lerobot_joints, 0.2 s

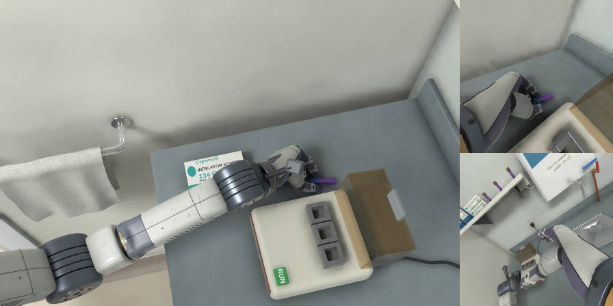R joints 48 15 -42 135 11 -90 119, 503 28 355, 44 85 -30, 88 -47 -4, 96, tips 15 -12 123, 21 106 124, 4 106 125, -13 107 122, -28 104 102. L joints 34 13 5 68 -6 -55 80, 744 402 14, 61 -29 -74, -33 -94 10, 4, tips 15 -34 124, 16 -62 125, 6 -44 71, -10 -40 63, -21 -40 56. Torso joints 770. Camera 520 29 914, 7 47 -88, 98 -22 -4
{"right_j1.pos": 48.1, "right_j2.pos": 15.4, "right_j3.pos": -41.7, "right_j4.pos": 135.4, "right_j5.pos": 10.9, "right_j6.pos": -90.4, "right_j7.pos": 118.7, "right_grip.pos": 100, "right_thumb_x.pos": 14.9, "right_thumb_y.pos": -12.0, "right_thumb_z.pos": 123.1, "right_index_x.pos": 21.1, "right_index_y.pos": 105.6, "right_index_z.pos": 124.2, "right_middle_x.pos": 3.9, "right_middle_y.pos": 106.3, "right_middle_z.pos": 125.3, "right_ring_x.pos": -12.6, "right_ring_y.pos": 106.7, "right_ring_z.pos": 121.6, "right_little_x.pos": -28.1, "right_little_y.pos": 104.4, "right_little_z.pos": 102.2, "left_j1.pos": 33.7, "left_j2.pos": 13.3, "left_j3.pos": 5.4, "left_j4.pos": 67.9, "left_j5.pos": -6.2, "left_j6.pos": -55.4, "left_j7.pos": 79.8, "left_grip.pos": 4, "left_thumb_x.pos": 15.1, "left_thumb_y.pos": -34.1, "left_thumb_z.pos": 123.9, "left_index_x.pos": 16.3, "left_index_y.pos": -62.5, "left_index_z.pos": 125.4, "left_middle_x.pos": 6.2, "left_middle_y.pos": -43.7, "left_middle_z.pos": 71.1, "left_ring_x.pos": -9.8, "left_ring_y.pos": -40.2, "left_ring_z.pos": 62.7, "left_little_x.pos": -20.9, "left_little_y.pos": -39.8, "left_little_z.pos": 56.5, "t1.pos": 770.5}

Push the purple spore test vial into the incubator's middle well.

{"right_j1.pos": 48.1, "right_j2.pos": 15.4, "right_j3.pos": -41.7, "right_j4.pos": 135.2, "right_j5.pos": 11.0, "right_j6.pos": -90.3, "right_j7.pos": 118.7, "right_grip.pos": 100, "right_thumb_x.pos": 14.9, "right_thumb_y.pos": -12.0, "right_thumb_z.pos": 123.1, "right_index_x.pos": 21.1, "right_index_y.pos": 105.6, "right_index_z.pos": 124.3, "right_middle_x.pos": 3.9, "right_middle_y.pos": 106.3, "right_middle_z.pos": 125.3, "right_ring_x.pos": -12.6, "right_ring_y.pos": 106.7, "right_ring_z.pos": 121.6, "right_little_x.pos": -28.1, "right_little_y.pos": 104.3, "right_little_z.pos": 102.2, "left_j1.pos": 33.8, "left_j2.pos": 13.3, "left_j3.pos": 5.3, "left_j4.pos": 67.4, "left_j5.pos": -6.0, "left_j6.pos": -55.4, "left_j7.pos": 79.7, "left_grip.pos": 0, "left_thumb_x.pos": 16.0, "left_thumb_y.pos": -44.2, "left_thumb_z.pos": 120.8, "left_index_x.pos": 17.6, "left_index_y.pos": -51.0, "left_index_z.pos": 121.9, "left_middle_x.pos": 6.3, "left_middle_y.pos": -43.7, "left_middle_z.pos": 65.7, "left_ring_x.pos": -9.7, "left_ring_y.pos": -41.2, "left_ring_z.pos": 57.5, "left_little_x.pos": -20.8, "left_little_y.pos": -39.8, "left_little_z.pos": 52.9, "t1.pos": 770.4}
